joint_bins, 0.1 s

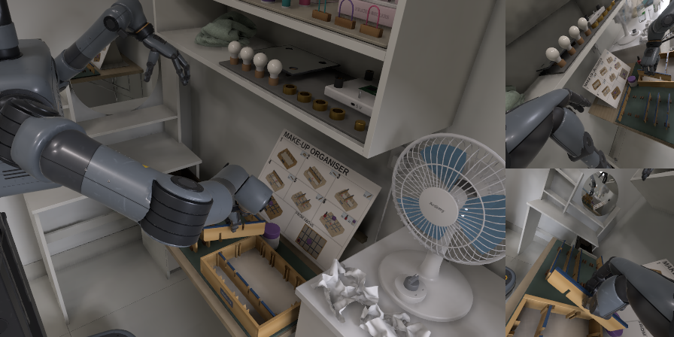R joints 59 62 -82 104 106 -33 -49, 508 -103 923, 1 7 -100, 10 99 7, 0, tips 17 38 123, 24 54 124, 6 53 124, -13 42 56. L joints -1 58 25 143 75 -94 17, 430 302 1213, 0 0 -100, -92 39 0, 96, tips 17 13 122, 29 -106 123, 6 -107 125, -18 -107 121. Torso joints 782. Base. Camera 178 -911 1669, 36 76 -54, 92 -39 6

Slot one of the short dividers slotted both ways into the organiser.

124 127 136 120 140 112 103 0 128 128 128 128 128 128 128 128 128 128 128 128 128 128 128 128 128 128 128 255 128 128 128 128 128 128 128 128 128 128 128 128 128 128 128 128
